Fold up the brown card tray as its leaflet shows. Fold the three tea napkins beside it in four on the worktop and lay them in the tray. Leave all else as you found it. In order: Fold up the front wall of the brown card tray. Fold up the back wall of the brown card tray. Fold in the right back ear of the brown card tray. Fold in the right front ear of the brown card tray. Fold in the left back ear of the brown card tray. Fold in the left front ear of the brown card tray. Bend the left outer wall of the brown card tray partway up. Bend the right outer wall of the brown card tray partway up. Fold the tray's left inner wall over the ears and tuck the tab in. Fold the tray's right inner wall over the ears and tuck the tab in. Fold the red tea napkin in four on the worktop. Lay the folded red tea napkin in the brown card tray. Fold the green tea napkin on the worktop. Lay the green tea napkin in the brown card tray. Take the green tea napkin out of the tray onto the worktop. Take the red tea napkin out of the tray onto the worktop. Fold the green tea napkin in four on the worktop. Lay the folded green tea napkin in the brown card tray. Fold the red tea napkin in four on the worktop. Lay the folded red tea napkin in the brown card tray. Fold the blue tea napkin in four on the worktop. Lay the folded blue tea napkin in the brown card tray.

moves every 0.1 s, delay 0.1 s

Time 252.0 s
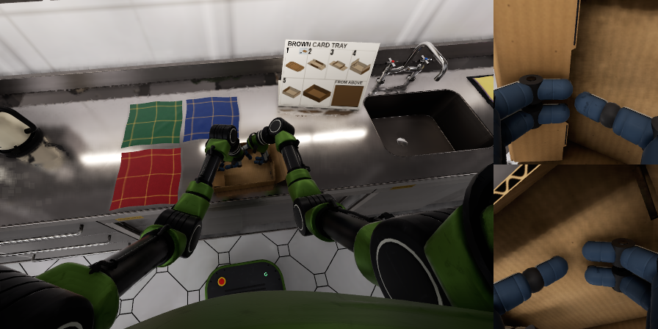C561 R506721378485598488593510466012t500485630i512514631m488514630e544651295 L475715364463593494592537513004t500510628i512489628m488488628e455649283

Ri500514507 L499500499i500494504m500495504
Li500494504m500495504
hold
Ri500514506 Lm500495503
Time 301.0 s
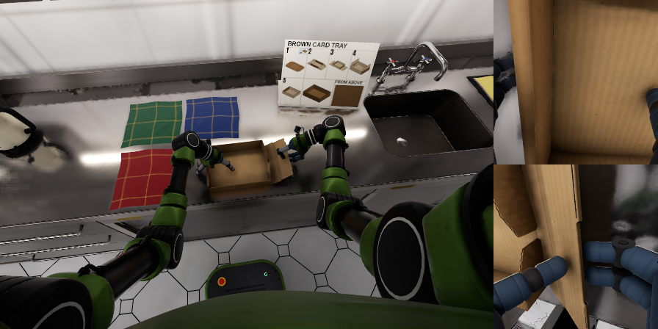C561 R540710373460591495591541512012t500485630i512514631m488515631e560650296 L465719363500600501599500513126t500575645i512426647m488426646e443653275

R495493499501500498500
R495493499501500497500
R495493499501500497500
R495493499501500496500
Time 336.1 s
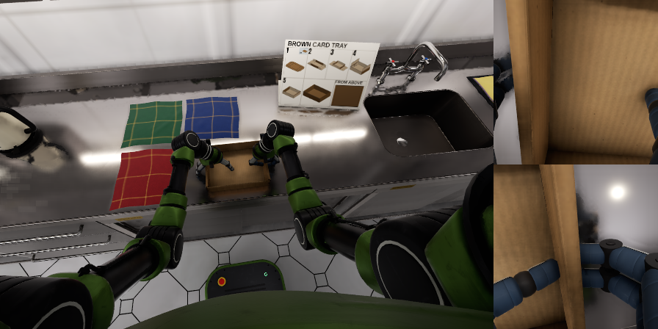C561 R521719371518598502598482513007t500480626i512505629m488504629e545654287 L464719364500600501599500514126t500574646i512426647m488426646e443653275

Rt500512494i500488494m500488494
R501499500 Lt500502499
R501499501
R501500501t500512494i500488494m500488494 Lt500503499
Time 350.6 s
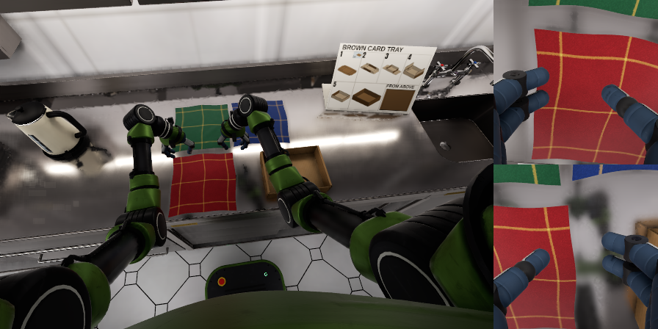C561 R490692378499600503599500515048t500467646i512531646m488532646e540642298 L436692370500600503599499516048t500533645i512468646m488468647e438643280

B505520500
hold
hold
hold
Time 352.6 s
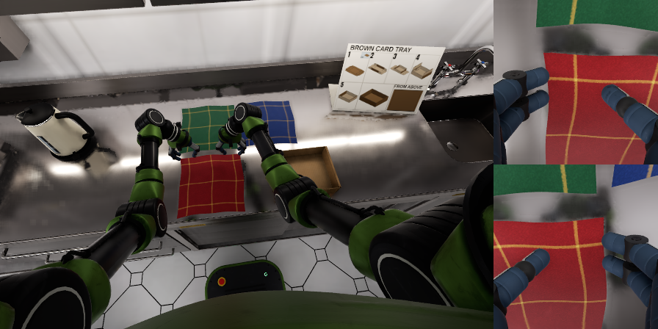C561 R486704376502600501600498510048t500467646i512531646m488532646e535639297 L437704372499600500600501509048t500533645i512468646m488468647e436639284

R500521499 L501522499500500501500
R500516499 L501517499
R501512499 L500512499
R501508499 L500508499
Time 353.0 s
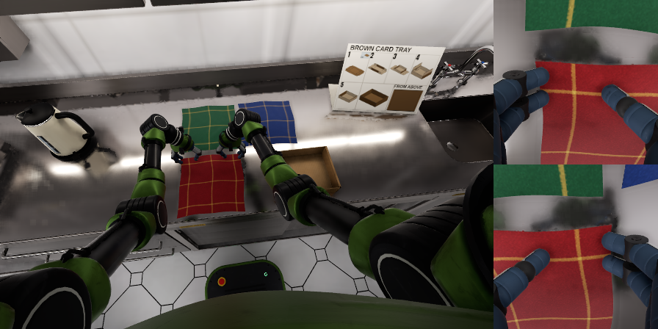C561 R486714380502600500599498510048t500467646i512531646m488532646e535641303 L438714375498600499599502510048t500533645i512468646m488468647e436641290

R501505499 L500505499
R501503499 L501503499
R501503499 L501502499
hold
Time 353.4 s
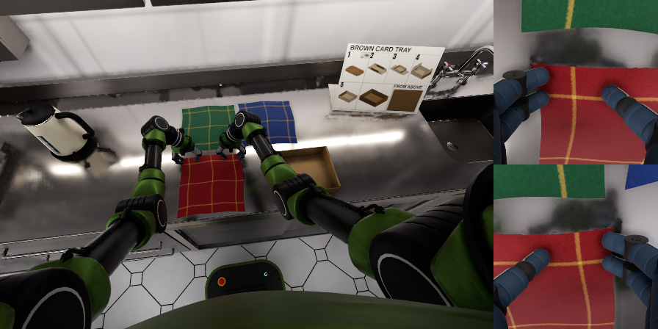C561 R486716381501600501600499510047t500467646i512531646m488532646e535641303 L438716376498600500599502510047t500532645i512468646m488468647e436641290

hold
Rt500499500 Lt500501501
hold
L500502499500500501500t500502501
hold
L500502499
R501502498500500500500 L500502499500500500500
R501502498500500501500 L500502499500500499500t500502500
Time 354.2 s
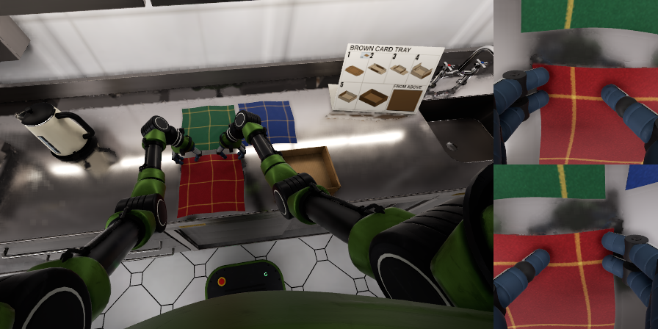C561 R486716381501600501599499510047t500467645i512531646m488532646e534641304 L438716376498600500600502510047t500532645i512468646m488468647e436641291

Rt500498501 L500502499500500498500t500503500
R501503498499500502500
hold
Ri500501501 L501502498500500499500
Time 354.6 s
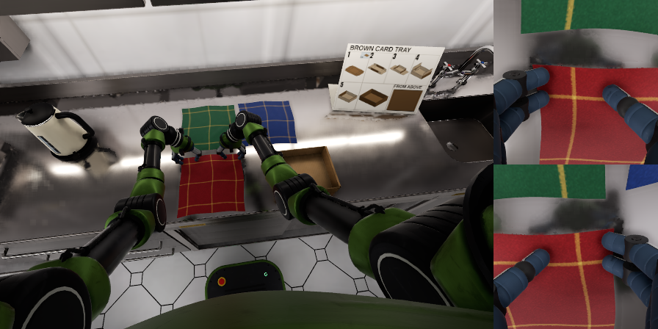C561 R486716381500600501599500510047t500467645i512531646m488532646e535641304 L437716376499600500600501510049t500534645i512468646m488468646e436641291

Lt500501501
Rm500501501 Lt500500501
hold
hold
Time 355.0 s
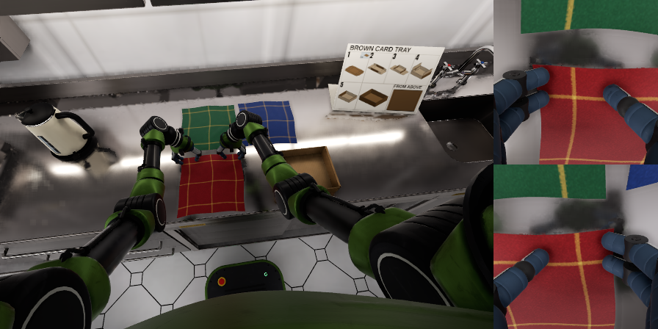C561 R486716381499600500599501510048t500466646i512531646m488532646e535641304 L437716376500600500600500510049t500534646i512468646m488468646e435641291

R500503498500500500500t500505500i500496501m500496501 L502502499t500494499i500504500m500504500
R498503498i500495500m500495500 L504502499
R496502498t500506499i500495500 L505502499t500494499i500504500m500504500
R496502498t500506500i500495500m500495500 L506502499t500495500i500504500m500504500
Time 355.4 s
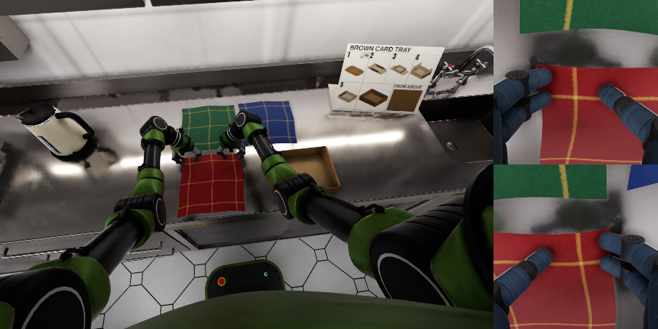C561 R485716381499600501599501510042t500470646i512528647m488529646e535641304 L438716376500600500600500510041t500529645i512471646m488471646e436641291

R496502498t500505500i500495500m500495500 L506502499t500496500i500504500m500504500
R496502497t500505500i500495500 L506502498t500496500i500504500
R496503497t500505500i500495500m500496500 L506502498t500496500i500504500m500504500
R496502497t500505500i500496500m500496500 L506502498t500496501i500504501m500504501
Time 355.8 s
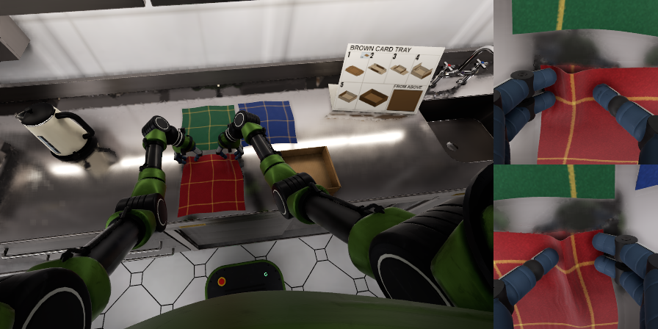C561 R484716381499600501599501510030t500476646i512523646m488524646e534641304 L439716376500600500600500509032t500524645i512475646m488475646e436641291

R496502498t500505500i500496500m500496500 L506502498t500496501i500504501
R496502498t500505500i500496500m500496500 L506503498t500496500i500504500m500504500
R496503498t500505500i500496500m500496500 L506503498t500495500i500505500m500505500
R496503498t500504500i500496500 L506503498t500495500i500505500
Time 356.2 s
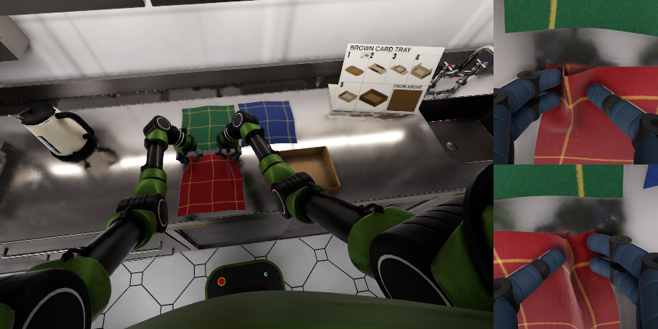C561 R482716381499600501599501510019t500483645i512518646m488519646e533640305 L441716377500600501600500510022t500518645i512480646m488479646e437641291

R496502498t500504501i500496501m500496501 L506503498t500495500m500504500
R497502498t500504501i500496501 L506503498t500495500i500504500m500504500
R497502498t500504500i500496500m500496500 L505503498t500495500i500504500
R497503498t500505500i500495500m500495500 L505502498t500496501i500504501m500503501
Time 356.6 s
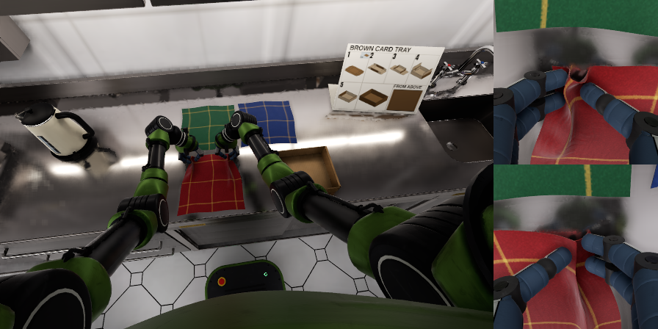C561 R481716381499600501599501510009t500488646i512513647m488515647e533640305 L442716377500600501600500510010t500512645i512485646m488484646e437641291

Rt500505500i500495500m500495500 L504503498t500496501i500504501m500503501
R498502498t500505500i500495500m500495500 Lt500495500i500504500m500504500
Rt500505500i500494500m500495500 L502503498t500494500i500505500m500505500
Rt500500499i500494500m500495500 L501503498t500498500i500506500m500505500
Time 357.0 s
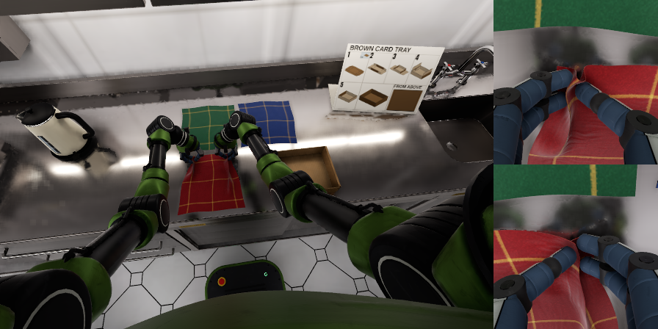C561 R480716381499600501599501510000t500493646i512509647m488510647e532640305 L443716377500600501600500510003t500508646i512489647m488487647e438641291

R501503498t500499500i500494500m500495500 Lt500499499m500505500
Ri500494500m500495500 Li500502499m500506499
Ri500499500m500495500 L501503498m500507499
Ri500498499 Li500502499m500502499
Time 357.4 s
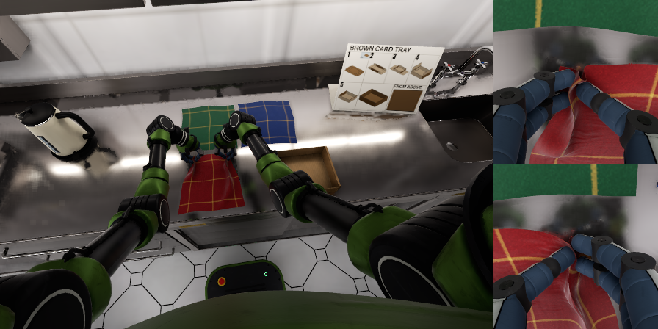C561 R480716381499600501599501510000t500491646i512505648m488505647e532640305 L443716377500600500600500510002t500509646i512491647m488490647e438641291

Rt500513494i500489495m500491495 Lt500486494i500511496m500509496
Rt500523487i500481490m500484490 Lt500476486i500519491m500517491
Rt500530480i500475485m500478486 Lt500469480i500525487m500523488
Ri500475486 Li500522488
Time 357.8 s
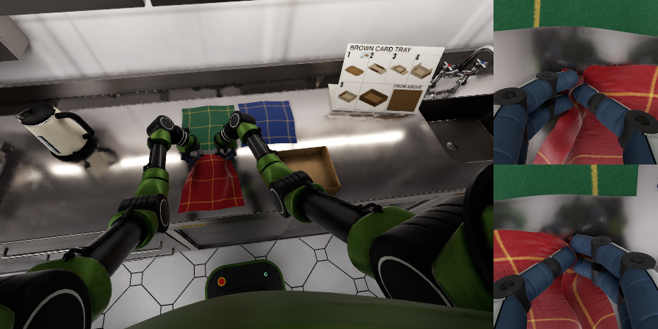C561 R480716381499600501599501510000t500492645i512504647m488503646e532640305 L443716377500600500600500509000t500506645i512494646m488493645e438641291

Rt500529482 Lt500473482
hold
R502502499t500527483i500477487m500480488 L499502498t500474483i500521489m500519490
R504502499500500499500t500515490i500490493m500492494 L497502498t500487491i500509494m500508495
R506502500t500491499i500513499m500514500 L495502499t500511500i500488500m500488501
R507502501t500478501i500526500m500523501 L494502499t500521501i500476501m500475502
R507501501t500472502i500528501m500528502 L494501499t500529502i500472502m500473503
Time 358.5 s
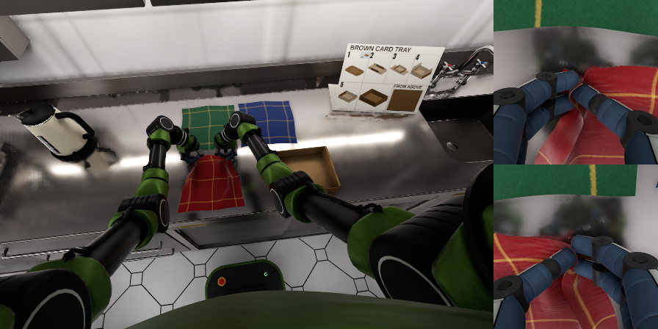C561 R480716380499600501599501510000t500492643i512506645m488505645e532640305 L443716377500600500600500509000t500507643i512493644m488493644e438641291

R506501500t500474501i500526501m500526501 L495501499t500525501i500476501m500477501
R506502500t500482500i500519500m500520500 L495502499t500512500i500483500m500484500
R506502500t500489500i500513500m500515500 L496502499i500489500m500487500
R506502501t500501500i500502500m500503500 L496501499m500491501
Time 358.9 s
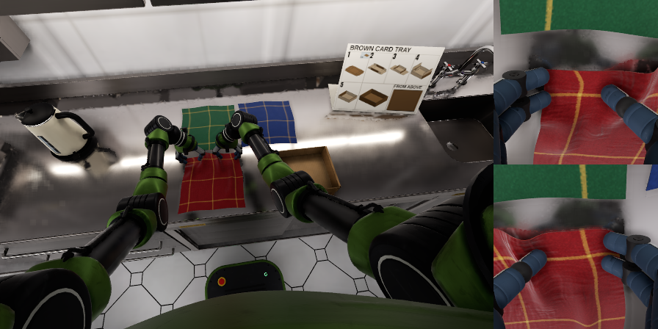C561 R482716381500600501599500510055t500462645i512535646m488533646e533640305 L441716377500600500600500510048t500533645i512467646m488469646e437641292

R506501500t500517498i500487499m500487499 L496501499t500496499i500502500m500505500
R506501500t500529493i500476496m500476496 L495501499t500486497i500511499m500515499
R505501500t500531490i500474494m500473494 L495502499t500476493i500520497m500523496
R505501501t500521493i500480496m500480496 L495501499t500476492i500521496m500523495
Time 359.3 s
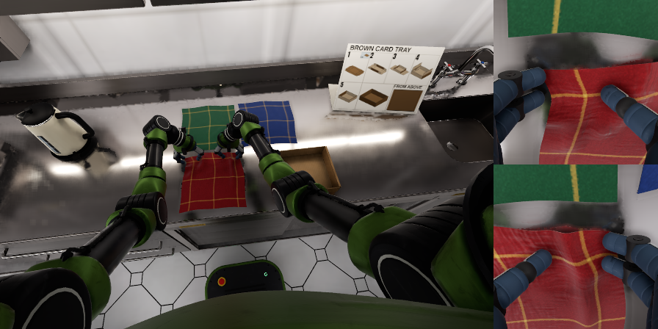C561 R483716382500600501600500510045t500469644i512532645m488531645e534640305 L440716377500600500600500510050t500532644i512465645m488464646e436640292

R505500501t500481506i500513504m500515504 L496500499t500513504i500493503m500493502
R505500500t500474509 L496499499i500484505
R505500500i500518504 L497500499i500482504
R505503499i500512502m500512502 L497503498t500509501i500487502m500493501
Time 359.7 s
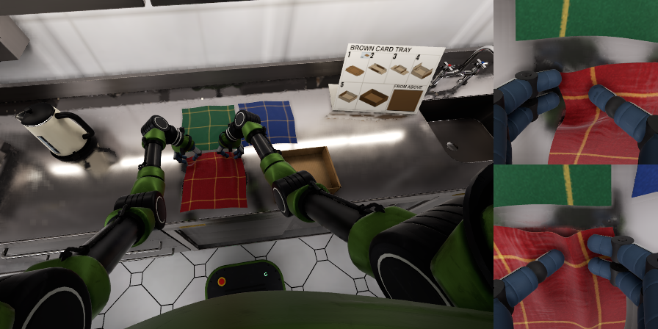C561 R485713378500600501600500509031t500475644i512523645m488523645e534636300 L438713373500600500600500509033t500525644i512476646m488474646e435636288

R504503500t500493501i500510502m500509502 L497503499i500489501
Rt500493501i500509502m500509502 Lt500504500i500489501m500497500
Ri500509502m500509502 L498502499t500504500i500489501
R502503499 L499502499
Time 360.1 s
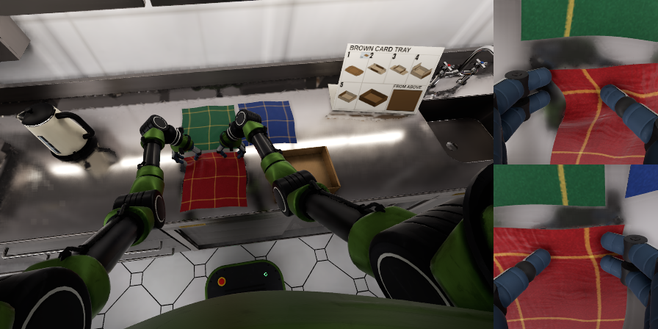C561 R485716383500600501599500510048t500466646i512532646m488531646e534640306 L437716378500600501600500509046t500532645i512469646m488469646e435639293

Rt500501500i500505501m500506501 Lt500503501
Rt500502500 Lt500503501
Rt500503500 Li500491502
Ri500503500m500503500 Li500496501m500500501
